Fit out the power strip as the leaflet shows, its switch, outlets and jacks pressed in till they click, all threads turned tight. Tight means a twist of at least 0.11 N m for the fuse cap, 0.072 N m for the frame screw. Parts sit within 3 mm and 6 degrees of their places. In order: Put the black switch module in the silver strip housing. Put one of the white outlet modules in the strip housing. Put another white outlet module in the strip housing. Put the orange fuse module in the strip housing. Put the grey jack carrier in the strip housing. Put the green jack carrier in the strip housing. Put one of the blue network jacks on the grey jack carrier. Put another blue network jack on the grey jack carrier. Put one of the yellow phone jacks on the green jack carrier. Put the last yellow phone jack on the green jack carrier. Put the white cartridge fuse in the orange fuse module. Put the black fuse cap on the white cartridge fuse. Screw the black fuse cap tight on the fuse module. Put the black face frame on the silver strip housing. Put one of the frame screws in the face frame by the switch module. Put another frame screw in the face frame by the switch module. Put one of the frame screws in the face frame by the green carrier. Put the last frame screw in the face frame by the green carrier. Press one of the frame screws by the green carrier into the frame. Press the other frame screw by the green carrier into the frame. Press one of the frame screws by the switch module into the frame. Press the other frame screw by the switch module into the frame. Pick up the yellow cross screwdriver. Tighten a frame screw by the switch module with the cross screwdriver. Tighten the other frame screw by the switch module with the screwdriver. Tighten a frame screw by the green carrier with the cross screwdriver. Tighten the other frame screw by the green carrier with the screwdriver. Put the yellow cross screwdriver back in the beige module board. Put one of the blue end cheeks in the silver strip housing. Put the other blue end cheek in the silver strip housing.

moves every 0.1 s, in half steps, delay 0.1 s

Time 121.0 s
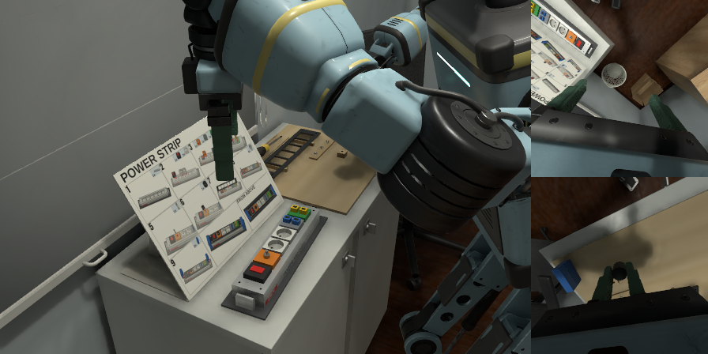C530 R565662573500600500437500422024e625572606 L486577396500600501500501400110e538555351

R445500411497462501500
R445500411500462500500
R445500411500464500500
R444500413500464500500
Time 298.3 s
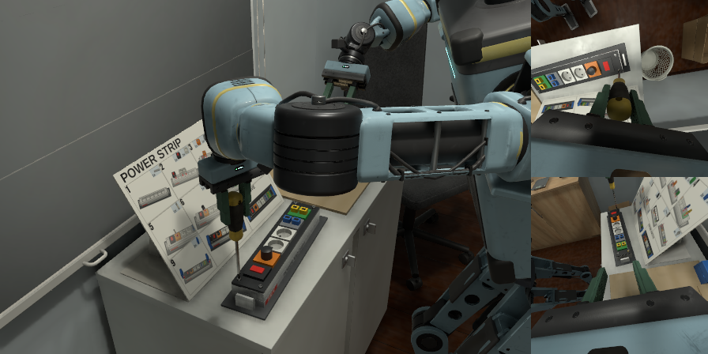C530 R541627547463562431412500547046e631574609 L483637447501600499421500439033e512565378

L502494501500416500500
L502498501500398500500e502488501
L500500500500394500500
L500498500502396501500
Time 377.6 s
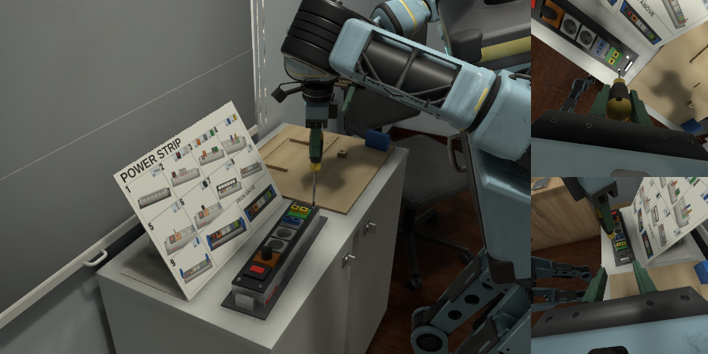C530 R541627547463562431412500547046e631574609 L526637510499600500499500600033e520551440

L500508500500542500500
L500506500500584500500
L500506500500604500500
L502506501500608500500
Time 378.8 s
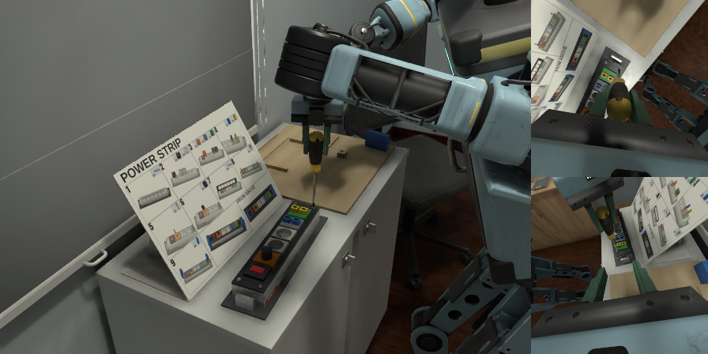C530 R541627547463562431412500547046e631574609 L526638510500600500597500475033e516560437

L501504498500606500500e497512496
L501504498500608500500
L500504500500608500500
L500504500500606500500
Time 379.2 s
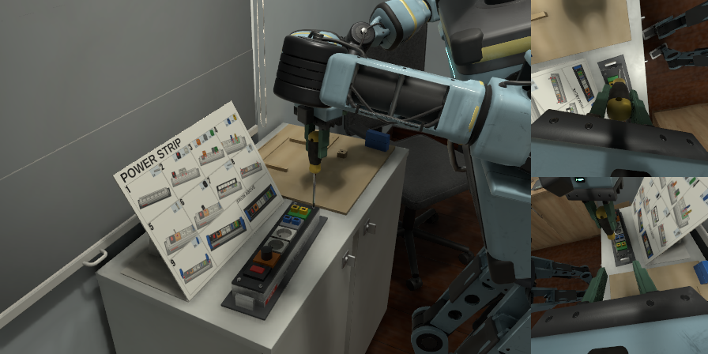C530 R541627547463562431412500547046e631574609 L526638510500600501549500413033e515563436

L498504499500604500500
L498504499500606500500e497508496
L498504499500606500500
L500504500500608500500
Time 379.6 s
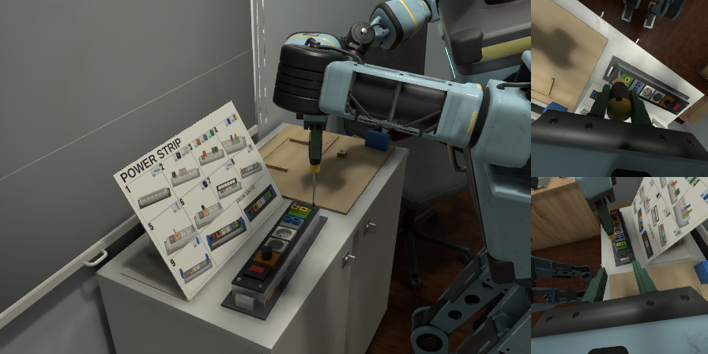C530 R541627547463562431412500547046e631574609 L526638510501600500472500404033e514566435

L498504499500608500500
L498504499500606500500
L498504499500608500500
L500504500500600500500e499504497
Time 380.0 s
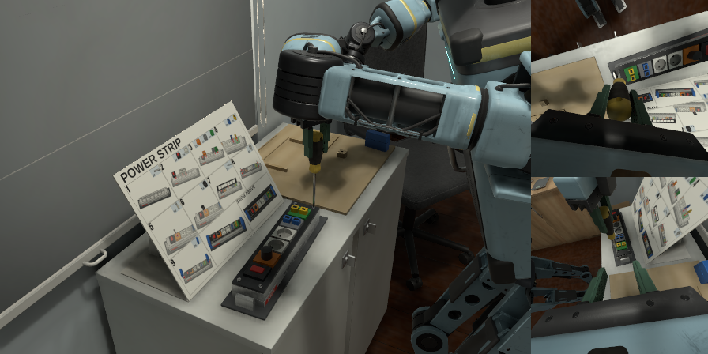C530 R541627547463562431412500547046e631574609 L526638509500600499411500454033e514568435

L500504500500562500500
hold
hold
hold
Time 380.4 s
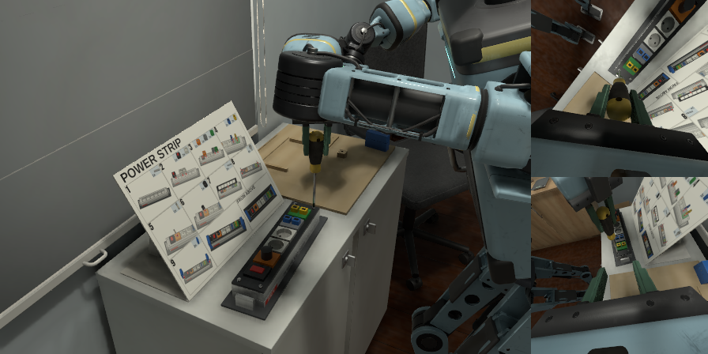C530 R541627547463562431412500547046e631574609 L526638509500600499400500500033e514568435

L500500500
L500494500501494498500
L500492500501456498500
L500494500500416500500
L500498500500398500500
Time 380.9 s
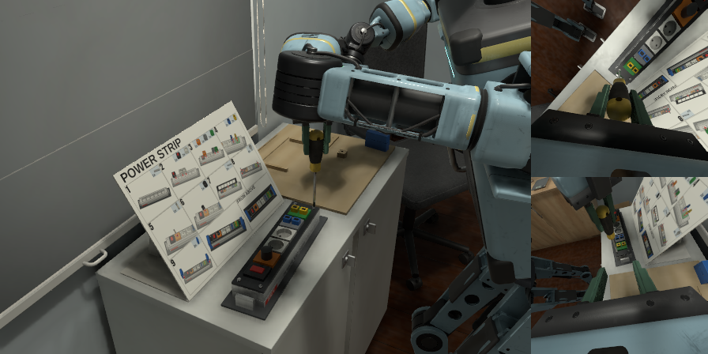C530 R541627547463562431412500547046e631574609 L526637509501600499401500486033e514568435

L502500501500396500500
L500500500500396500500e502486501
L502500501502394501500
L502498501502394501500
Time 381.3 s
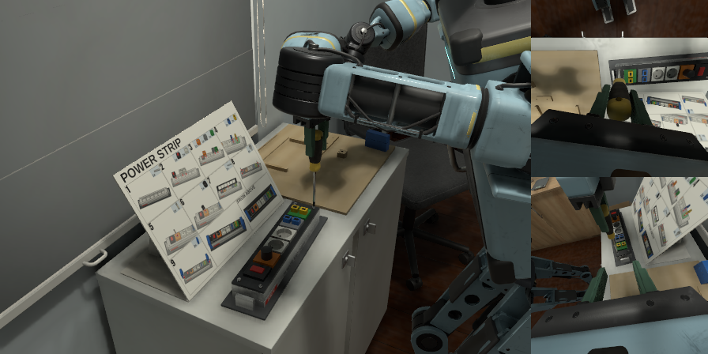C530 R541627547463562431412500547046e631574609 L526637509501600499439500420033e514566435

L500500500500394500500
L499500502501394498500
L501500503501396498500e504484502
L499500502500394500500
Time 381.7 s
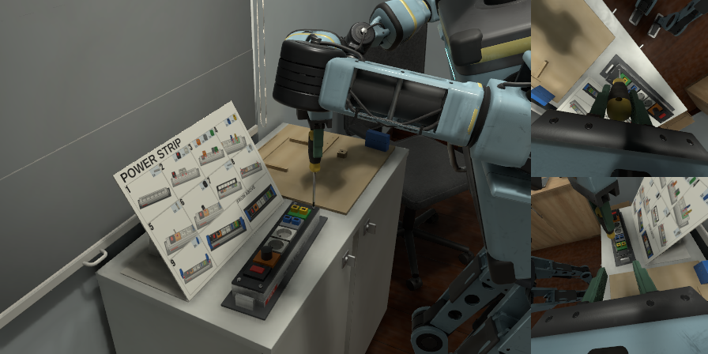C530 R541627547463562431412500547046e631574609 L526637510501600500516500401033e515564435

L499498502500394500500
L500500500500396500500
L500500500502396501500
L499500502502394501500
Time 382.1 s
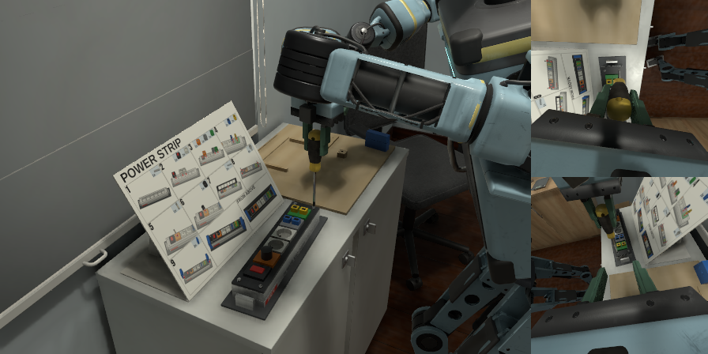C530 R541627547463562431412500547046e631574609 L526637510501600501582500442033e516561436

L497500501500394500500
L500500500500394500500e507480508
L500498500500394500500
L498498499500394500500
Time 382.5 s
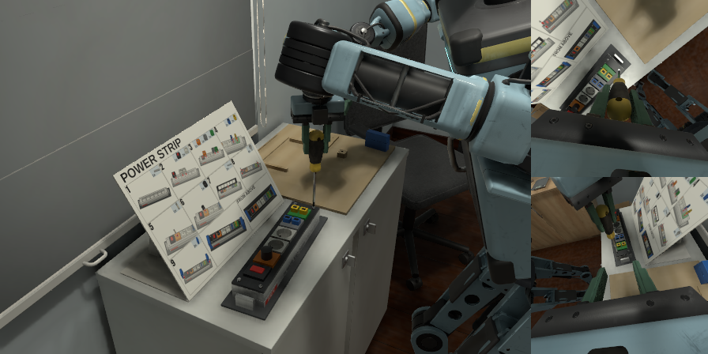C530 R541627547463562431412500547046e631574609 L526637510500600501598500519033e517557437

L497498501500396500500
L498502499500394500500e512476508
L500500500500394500500
L501500498500394500500
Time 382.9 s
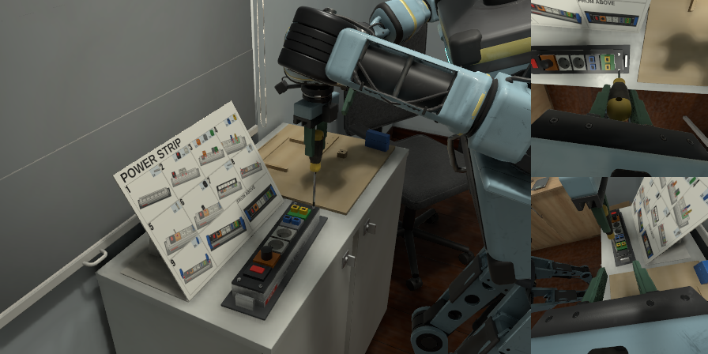C530 R541627547463562431412500547046e631574609 L526637510499600500555500584033e518553439

L501502498500404500500
L500506500500442500500
L500510500500486500500
L500508500500540500500
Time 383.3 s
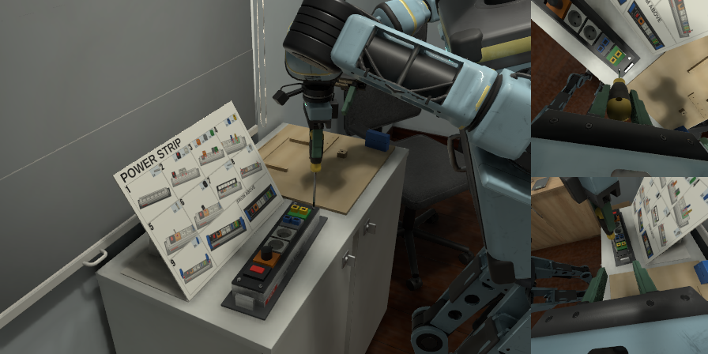C530 R541627547463562431412500547046e631574609 L526637510499600500492500600033e520550440

L500506500500584500500
L500506500501604498500
L500506500501608498500
L502506501500608500500
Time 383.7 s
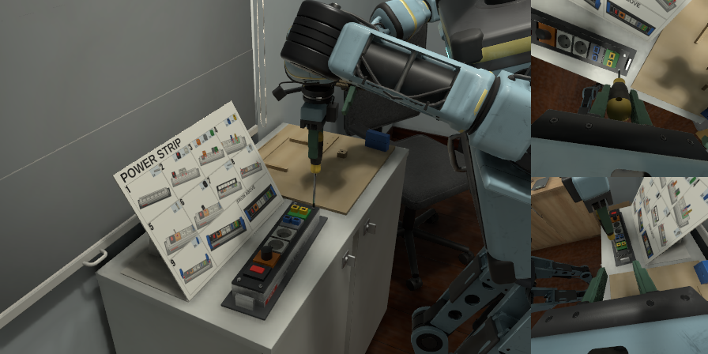C530 R541627547463562431412500547046e631574609 L526638510499600500541500591033e519553439

L502506501500606500500
L500504500500608500500e494514495
L500504500501608498500
L500504500500608500500
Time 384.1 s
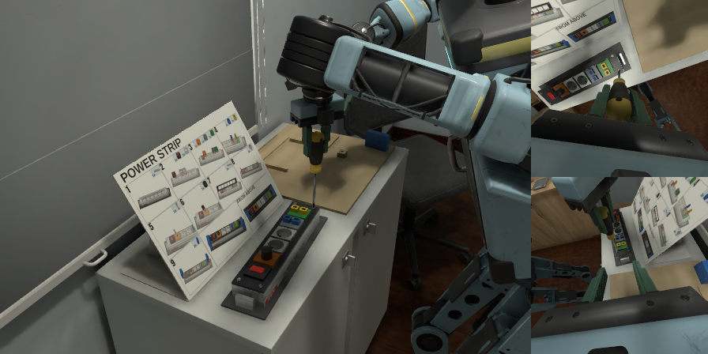C530 R541627547463562431412500547046e631574609 L526638510499600500594501534033e517557438

L501504498500608500500
L501504498500608500500
L500504500500606500500
L500504500500606500500
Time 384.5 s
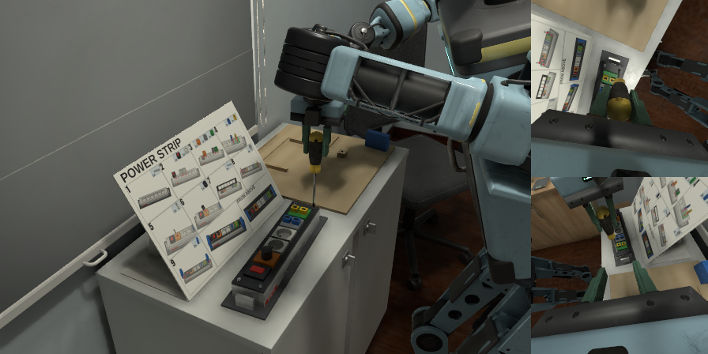C530 R541627547463562431412500547046e631574609 L526638510500600501589501455033e516561437

L498504499500608500500e497512496
L499504497500608500500
L498504499500606500500
L500504500500606500500
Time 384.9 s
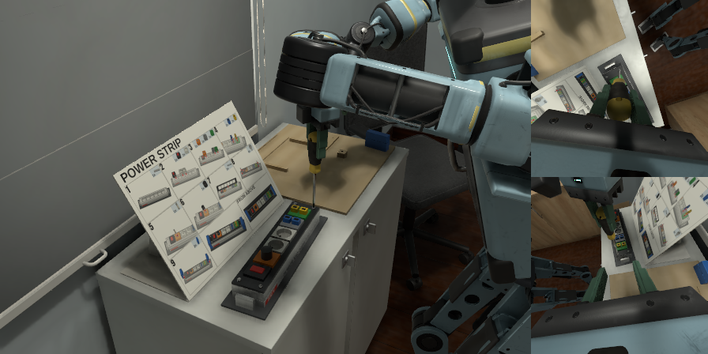C530 R541627547463562431412500547046e631574609 L526638510500600500530500405033e515563436

L498504499500608500500
L498504499500608500500
L498504499500606500500e498506499
L498504499500606500500
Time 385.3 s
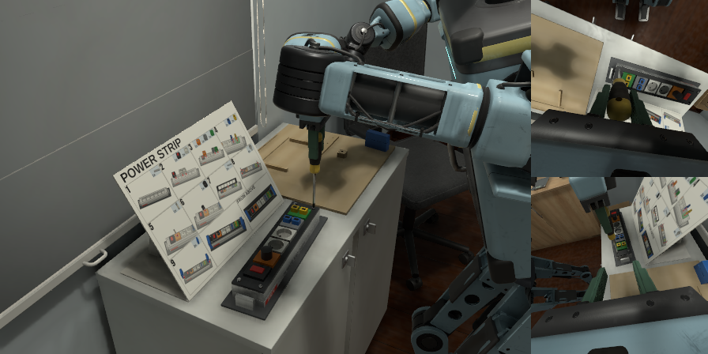C530 R541627547463562431412500547046e631574609 L526638510500600500453500412033e514566435

L500504500500608500500
L500504500500608500500
L498504499500598500500
L498504499500562500500
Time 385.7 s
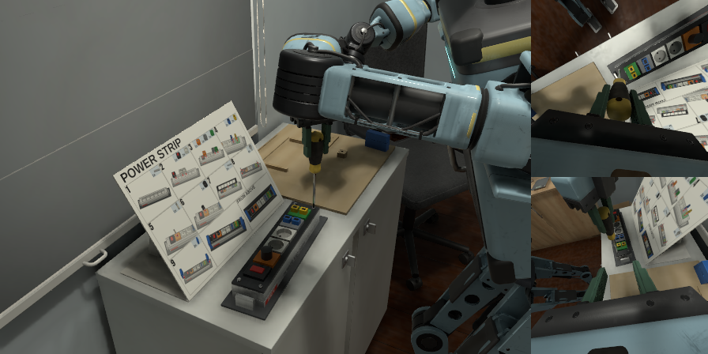C530 R541627547463562431412500547046e631574609 L526638509500600499404500473033e514568435

L500504500500522500500
hold
hold
L500498500
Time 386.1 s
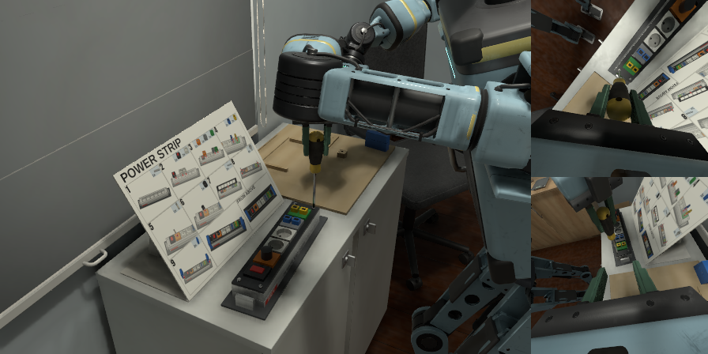C530 R541627547463562431412500547046e631574609 L526638509500600499400500500033e514568435

L500494500501494498500
L500492500501458498500
L500494500500416500500e502486501
L500498500500398500500
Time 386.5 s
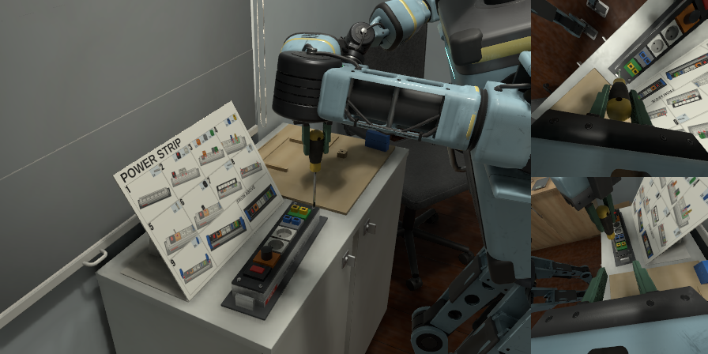C530 R541627547463562431412500547046e631574609 L526637509501600500403500477033e514568435

L502500501500394500500
L502500501500394500500
L501498503502396501500
L499500502502396501500e502486501
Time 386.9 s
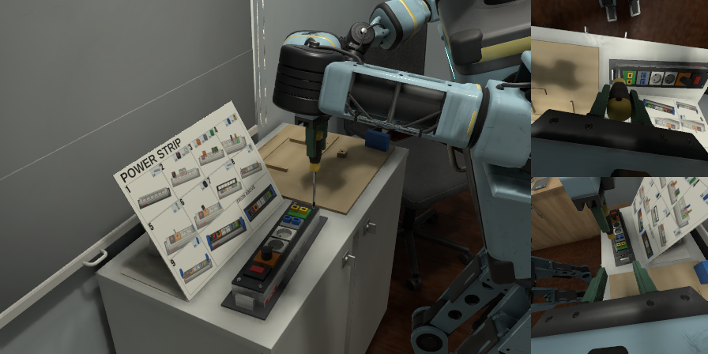C530 R541627547463562431412500547046e631574609 L526637510501600500449500414033e514566435

L500500500501396498500
L502500501501394498500
L499498502500394500500
L499500502500396500500
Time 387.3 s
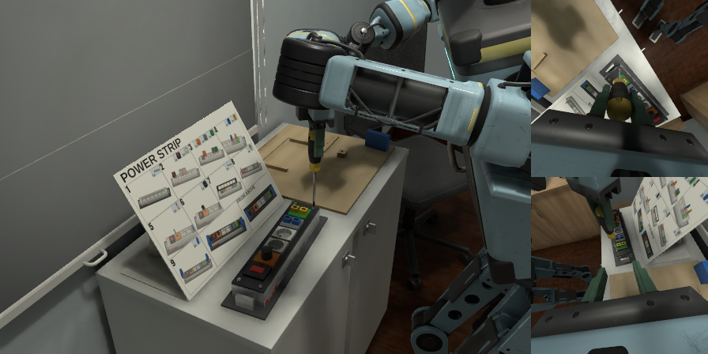C530 R541627547463562431412500547046e631574609 L526637510501600501526500403033e515563435

L499500502500396500500e505480503
L500500500500394500500
L500498500500394500500
L500502500500396500500
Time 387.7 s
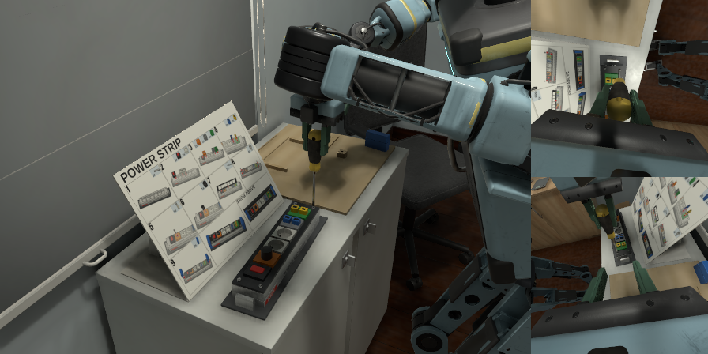C530 R541627547463562431412500547046e631574609 L526637510500600501588500452033e516560436

L497500501500396500500
L497500501502396501500
L500500500500396500500e508478506
L501498498500396500500
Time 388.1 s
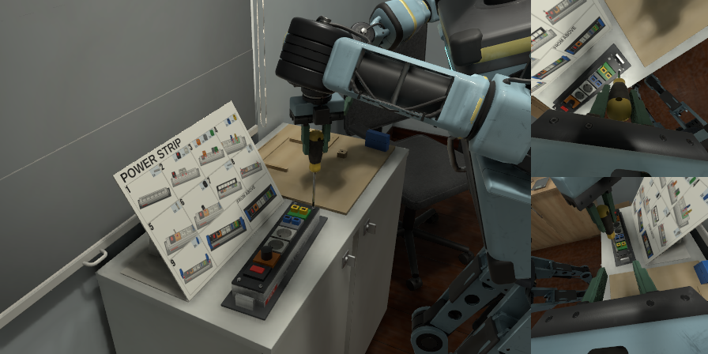C530 R541627547463562431412500547046e631574609 L526637510500600501596500529033e517557437

L498498499500394500500
L500500500500396500500
L498500499500394500500
L498498499500394500500
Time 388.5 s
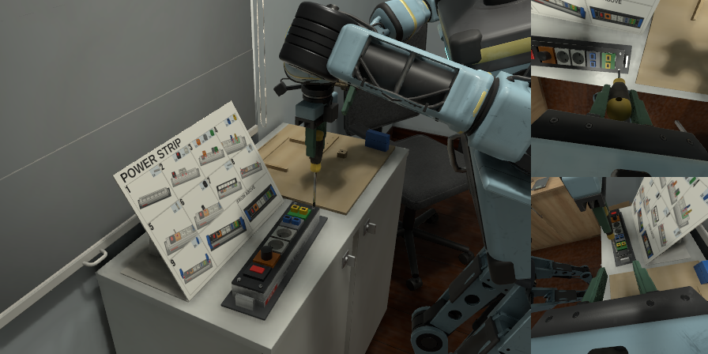C530 R541627547463562431412500547046e631574609 L526637510499600500546500589033e519553439

L501500498500402500500
L500506500500440500500
L500512500500488500500
L500510500500540500500e499506502
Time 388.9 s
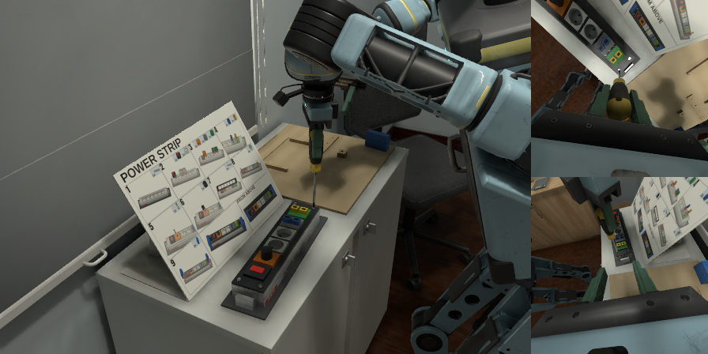C530 R541627547463562431412500547046e631574609 L525637510499600500492500600033e520550440

L502504501500584500500e494512495
L502506501500604500500
L500504500500606500500
L500504500501606498500
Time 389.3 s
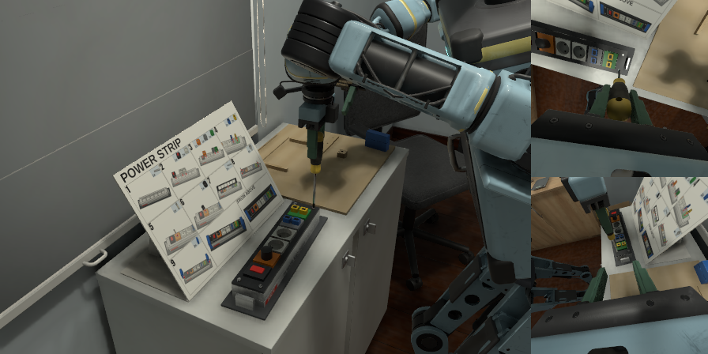C530 R541627547463562431412500547046e631574609 L526638510499600500551500586033e519552440

L500504500500606500500
L502504501500608500500
L500504500500608500500
L500504500500608500500
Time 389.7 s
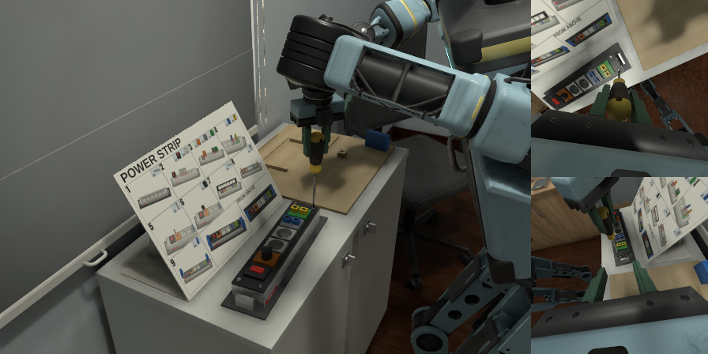C530 R541627547463562431412500547046e631574609 L526638510499600501597501525033e517557438

L500504500500608500500e495514496
L500504500500608500500
L500504500500606500500
L500504500500608500500
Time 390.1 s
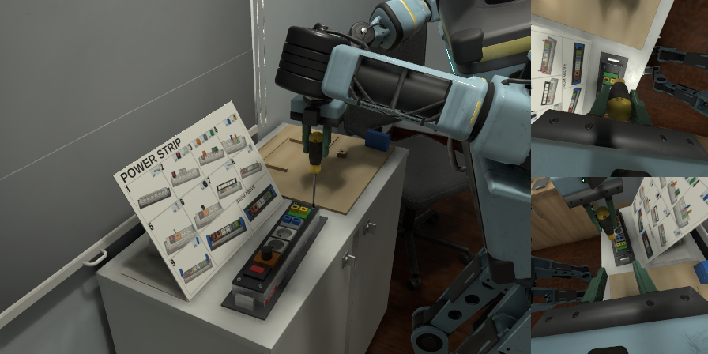C530 R541627547463562431412500547046e631574609 L526638510500600500585500447033e516560437

L498504499500608500500
L498504499501608498500
L498504499500606500500e495510496
L500504500500608500500
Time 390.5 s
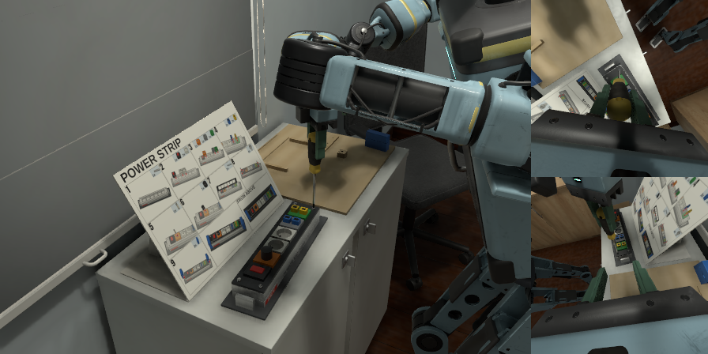C530 R541627547463562431412500547046e631574609 L526638510501600500521500402033e515564436

L500504500500608500500
L498504499500608500500
L498504499500608500500
L498504499500606500500e499506497
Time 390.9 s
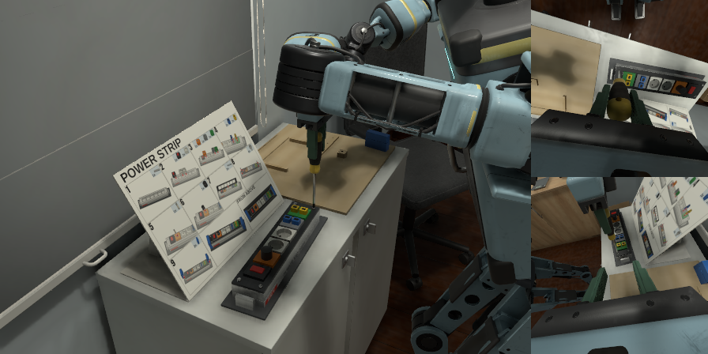C530 R541627547463562431412500547046e631574609 L526638510500600499444500417033e515566436

L498504499500608500500
L498504499500606500500
L498504499500600500500
L500504500500562500500
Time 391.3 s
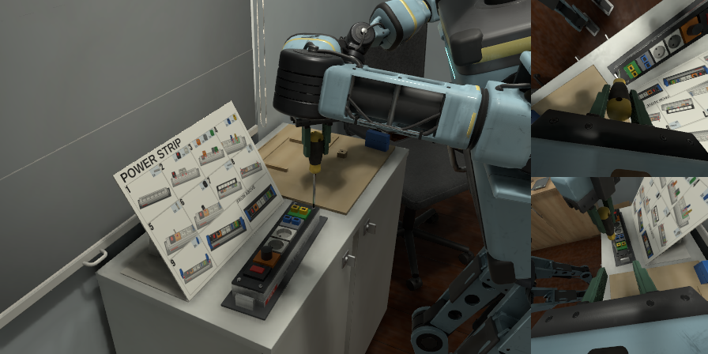C530 R541627547463562431412500547046e631574609 L526638509500600499402500481033e514567435

L500504500500524500500
hold
hold
L500498500
L500494500501492498500
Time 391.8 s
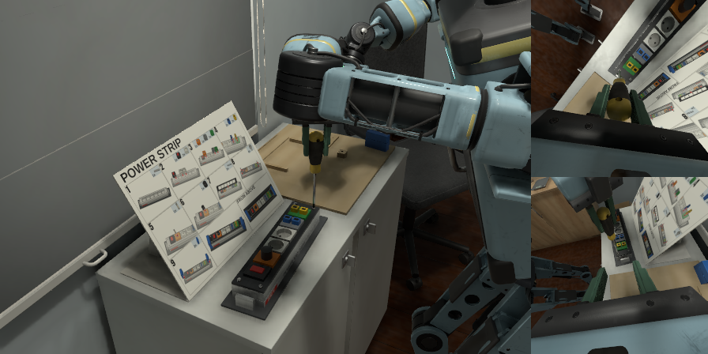C530 R541627547463562431412500547046e631574609 L526638509500600499400500500033e514568435

L500492500501456498500
L500494500500416500500e501486498
L500498500502398501500
L502500501500394500500
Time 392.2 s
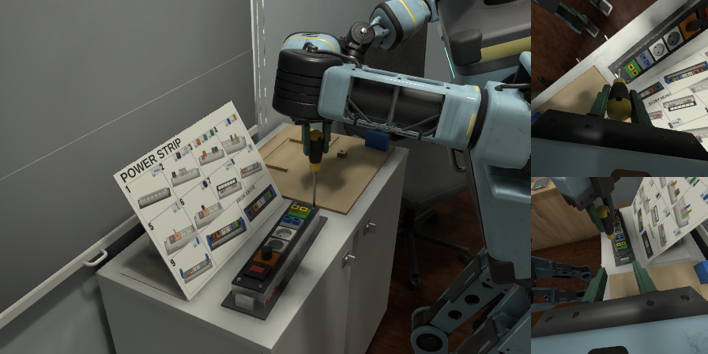C530 R541627547463562431412500547046e631574609 L526637509500600499405500468033e514567435

L502498501500394500500
L500500500500392500500
L500500500502394501500e503484499
L500500500502394501500
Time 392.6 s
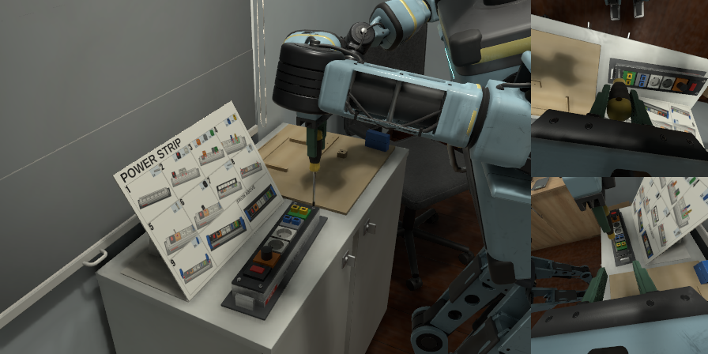C530 R541627547463562431412500547046e631574609 L526637510501600500458500409033e514565435

L501498503501394498500
L501502503501392498500
L499500502500394500500
L500500500500394500500e505482504
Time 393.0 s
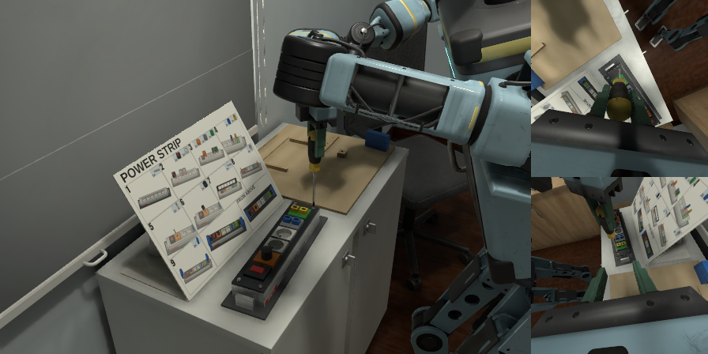C530 R541627547463562431412500547046e631574609 L526637510501600501537500407033e515562436

L500498500500394500500
L499498502502394501500
L499500502502394501500
L500502500500402500500
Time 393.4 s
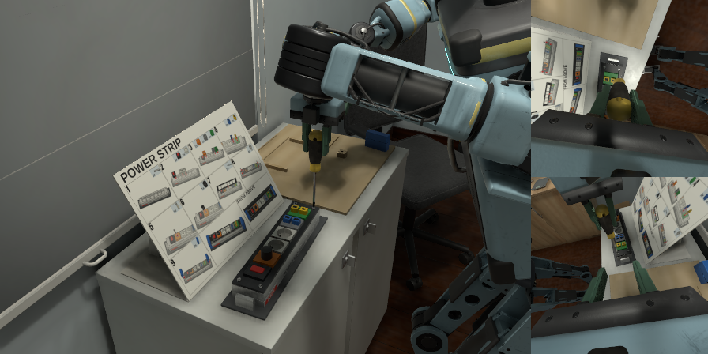C530 R541627547463562431412500547046e631574609 L526637510500600501593500463033e516559437

L498506499500440500500
L498510499500484500500
L500508500500532500500e501504503
L500504500500568500500
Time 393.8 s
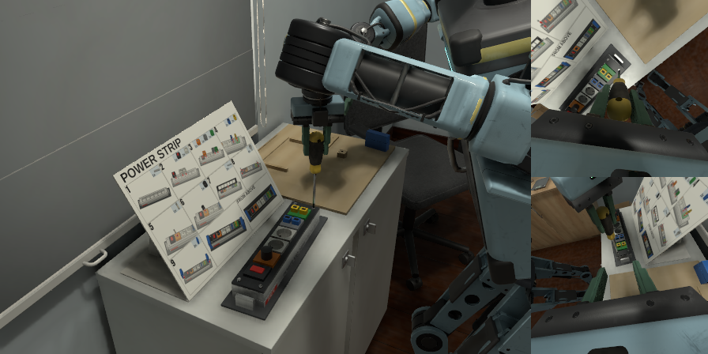C530 R541627547463562431412500547046e631574609 L526638510500600501600500508033e517558437

L500504500500584500500
L500504500500586500500
L500504500500586500500
L501504498500584500500
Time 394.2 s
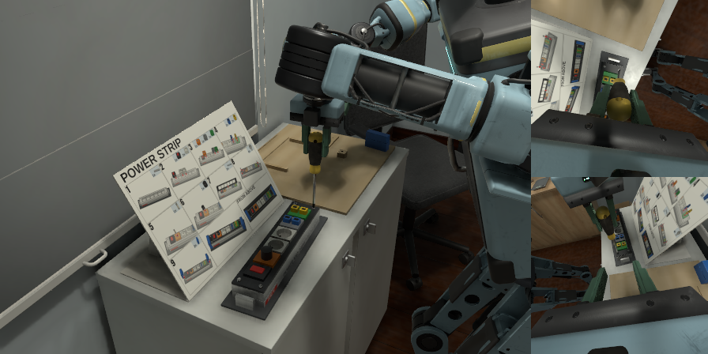C530 R541627547463562431412500547046e631574609 L526638510500600501588500453033e516560437

L501504498500586500500
L500504500500582500500
L500504500500552500500
hold
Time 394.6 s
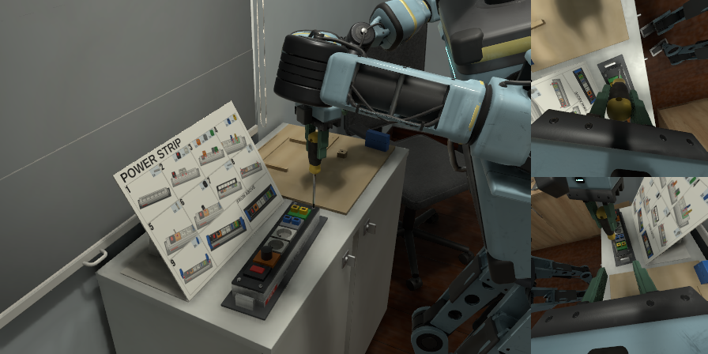C530 R541627547463562431412500547046e631574609 L526638510501600500544500410033e515563436

hold
hold
L500504500500534500500e500498500
L500504500500568500500
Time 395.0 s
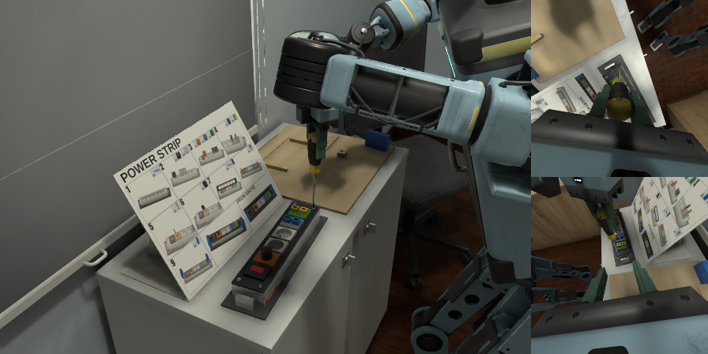C530 R541627547463562431412500547046e631574609 L526638510501600500537500407033e515563436

L500504500500580500500
L500504500502574501500
L500504500502548501500
L500504500
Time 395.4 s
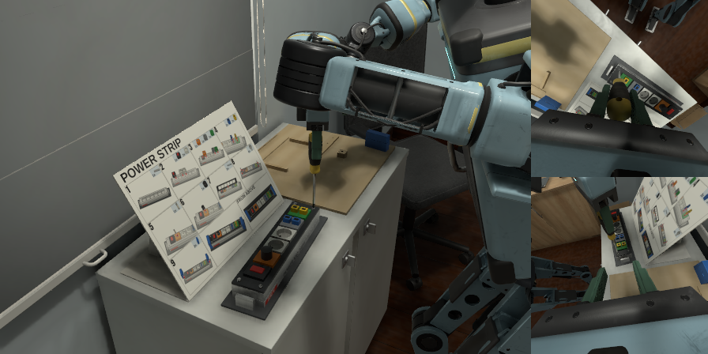C530 R541627547463562431412500547046e631574609 L526638510501600500486500401033e515564436

hold
L500504500500504500500
hold
hold
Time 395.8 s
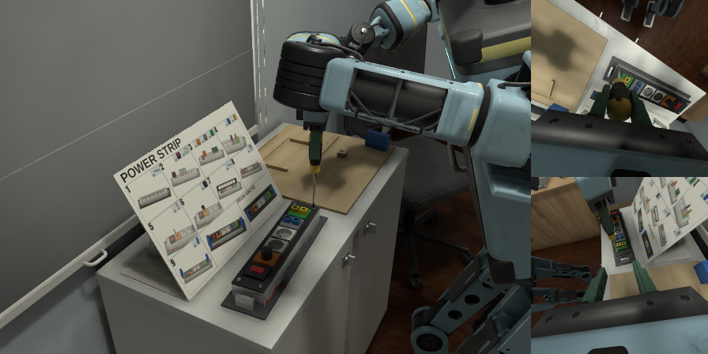C530 R541627547463562431412500547046e631574609 L526638510501600500479500402033e515565436

L500504500500534500500
L500504500500568500500
L498504499500582500500
L498504499500578500500
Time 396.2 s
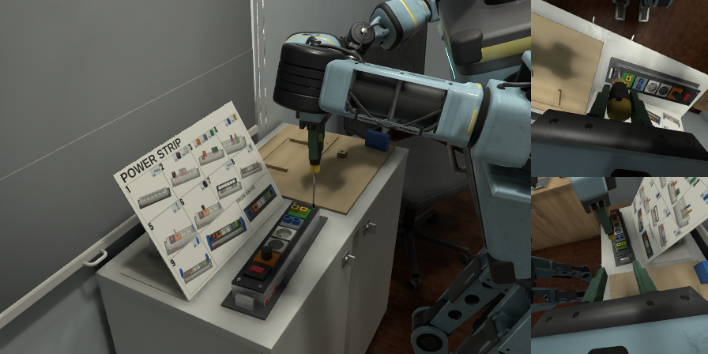C530 R541627547463562431412500547046e631574609 L526638510500600500456500410033e515565436

L500504500500548500500
L500504500500520500500
hold
hold
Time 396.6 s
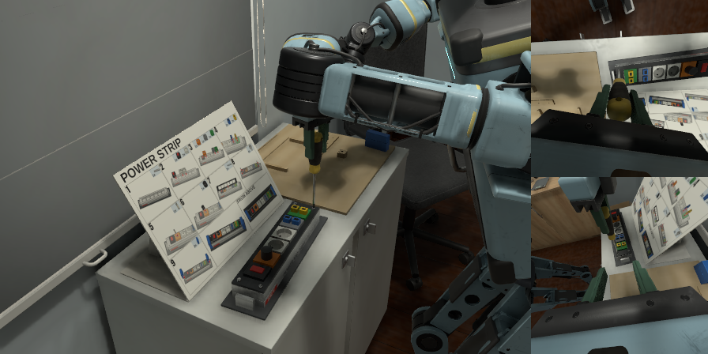C530 R541627547463562431412500547046e631574609 L526638509501600499428500431033e514567435

L500504500502548501500e500498500
L500504500500586500500
L500504500500564500500
L500504500500526500500
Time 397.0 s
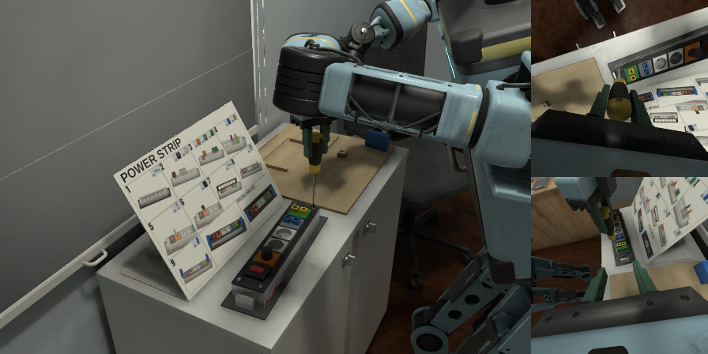C530 R541627547463562431412500547046e631574609 L526638509500600499410500455033e514567435

hold
hold
L502502501502500501500
L502498501502496501500
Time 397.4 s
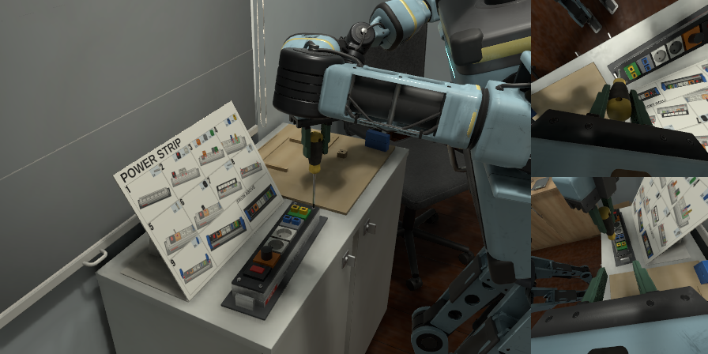C530 R541627547463562431412500547046e631574609 L526638509501600499407500464033e514567435

L500492500500496500500
L499484497
L492474480500492500500
L482472460500484500500
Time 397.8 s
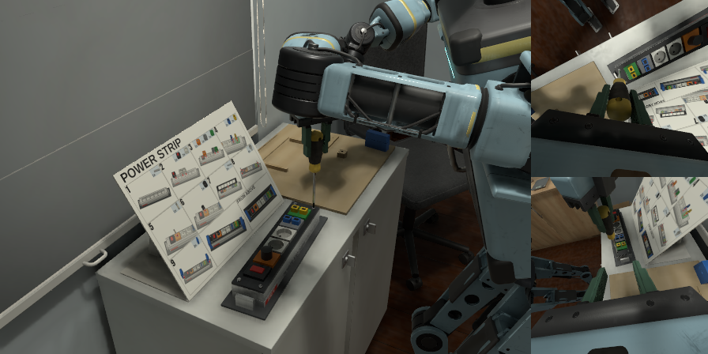C530 R540627547463562431412500547046e631574609 L526637509500600499408500461033e514566435

L471464437500478500500
L462458422500474500500
L460460414500470500500
L459464411498468499500e492470407
